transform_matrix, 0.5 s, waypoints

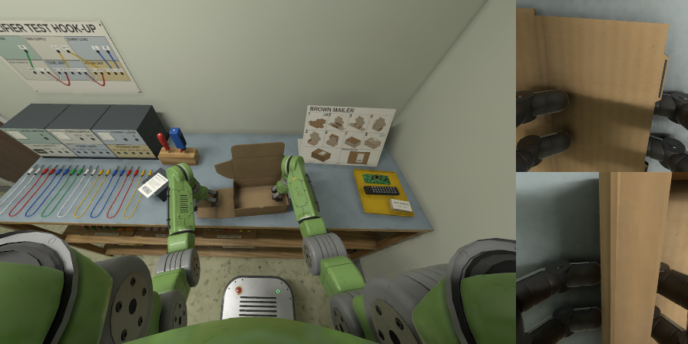R 510 -117 0, 0 3 -100, -12 99 3, 5, tips 20 -6 128, 18 15 128, -18 14 131, -18 -7 127. L 467 251 3, 2 -15 -99, -12 98 -15, 48, tips 18 32 131, 18 -32 131, -18 -32 131, -18 32 131. Base. Camera 105 1 778, 58 1 -81, 2 -100 0
right matrix: -0.993 -0.119 0.000 0.510 -0.119 0.993 0.029 -0.117 -0.003 0.029 -1.000 0.000; gripper: 0.005; thumb: 0.020 -0.006 0.128; index: 0.018 0.015 0.128; middle: -0.018 0.014 0.131; ring: -0.018 -0.007 0.127
left matrix: -0.993 -0.115 0.021 0.467 -0.117 0.981 -0.153 0.251 -0.003 -0.155 -0.988 0.003; gripper: 0.048; thumb: 0.018 0.032 0.131; index: 0.018 -0.032 0.131; middle: -0.018 -0.032 0.131; ring: -0.018 0.032 0.131
base: 0.000 0.000 0.000

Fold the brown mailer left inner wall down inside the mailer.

right matrix: -0.993 -0.117 -0.001 0.510 -0.117 0.993 0.023 -0.116 -0.002 0.023 -1.000 -0.003; gripper: 0.000; thumb: 0.019 0.006 0.117; index: 0.017 0.001 0.122; middle: -0.019 -0.010 0.120; ring: -0.019 0.018 0.097
left matrix: -0.993 -0.113 0.019 0.469 -0.115 0.976 -0.186 0.237 0.002 -0.187 -0.982 0.015; index: 0.018 -0.032 0.130
